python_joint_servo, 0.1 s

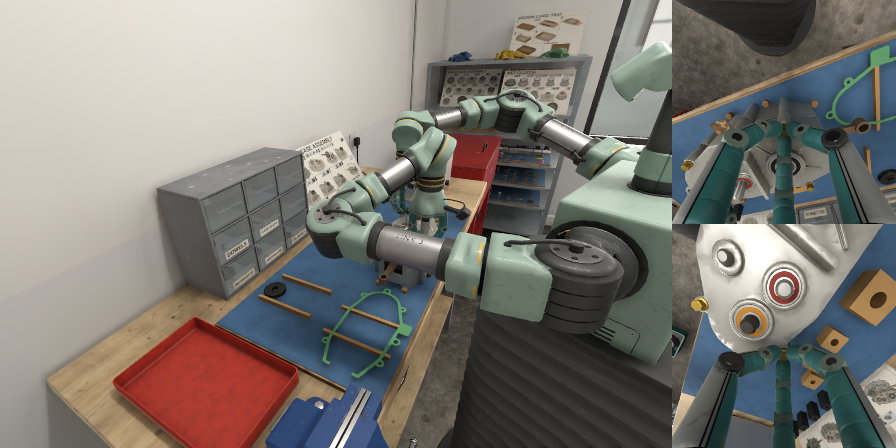R joints 112 11 -109 78 -96 97 -170, 543 -22 137, 0 1 -100, 92 38 1, 7, tips 0 -12 146, 10 6 147, -10 5 147. L joints 88 26 -66 124 -134 142 166, 372 89 137, 0 0 -100, -53 85 0, 7, tips 0 11 147, 10 -5 146, -10 -6 147. Torso joints 353. Base. Camera -47 655 567, 72 -51 -47, -60 -80 -6
right.servo_j([1.954, 0.184, -1.894, 1.358, -1.667, 1.696, -2.966])
right.gripper.move(0.007)
right.move_thumb(0.000, -0.012, 0.146)
right.move_index(0.010, 0.006, 0.147)
right.move_middle(-0.010, 0.005, 0.147)
left.servo_j([1.532, 0.447, -1.159, 2.167, -2.342, 2.473, 2.905])
left.gripper.move(0.007)
left.move_thumb(0.000, 0.011, 0.147)
left.move_index(0.010, -0.005, 0.146)
left.move_middle(-0.010, -0.006, 0.147)
torso.move(0.353)
base.move(0.000, 0.000, 0.000)

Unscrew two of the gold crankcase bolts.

right.servo_j([1.950, 0.186, -1.894, 1.364, -1.670, 1.692, -2.961])
right.gripper.move(0.009)
right.move_thumb(0.000, -0.014, 0.146)
right.move_index(0.011, 0.007, 0.147)
right.move_middle(-0.011, 0.006, 0.147)
left.servo_j([1.529, 0.448, -1.160, 2.169, -2.344, 2.471, 2.906])
left.gripper.move(0.008)
left.move_thumb(0.000, 0.013, 0.147)
left.move_index(0.011, -0.006, 0.146)
left.move_middle(-0.011, -0.007, 0.147)
